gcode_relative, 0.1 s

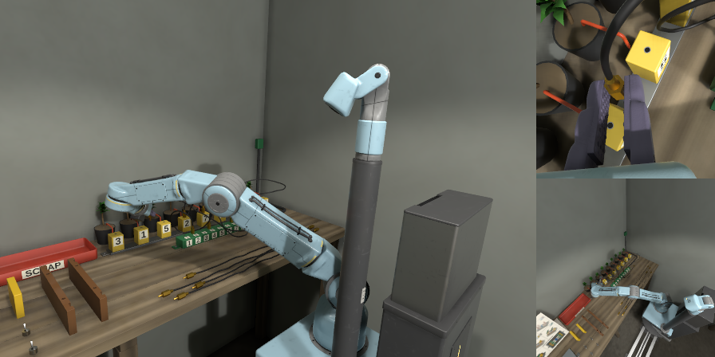R 691 254 112, 49 -67 -56, -82 -57 -4, 13. Base. Camera -342 725 510, 68 -69 -23, -70 -71 5

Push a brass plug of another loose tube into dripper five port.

G91 G1 X6.2 Y-8.8 Z-2.3 A-0.9 B-0.3 C0.2 S0.3
